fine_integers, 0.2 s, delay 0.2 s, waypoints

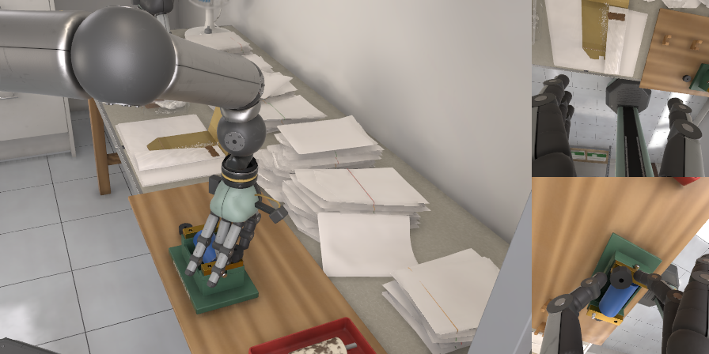R 514 -348 111, -1 -1 -100, -87 -49 1, 35, tips 0 -28 145, 23 99 132, 0 26 146, -23 98 133. L 544 133 320, 0 0 -100, 0 -100 0, 126, tips 0 76 145, 23 -74 147, 0 -74 147, -23 -74 147. Base. Camera 174 -1005 726, 43 73 -53, 88 -48 6
51358,-34786,11101,26979,-15852,-87,3543,0,-2756,14509,2303,9885,13247,0,2557,14621,-2303,9811,13309,54364,13300,32034,-31404,1,35,12610,0,7573,14486,2303,-7403,14656,0,-7403,14656,-2303,-7403,14656,0,0,0

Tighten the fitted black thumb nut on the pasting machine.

51352,-34758,11097,30018,-8851,-127,3466,0,-2766,14499,2303,10255,12885,0,2534,14614,-2303,10281,12860,54347,13311,32051,-31414,4,13,12610,0,7573,14486,2303,-7403,14656,0,-7403,14656,-2303,-7403,14656,-10,-16,0
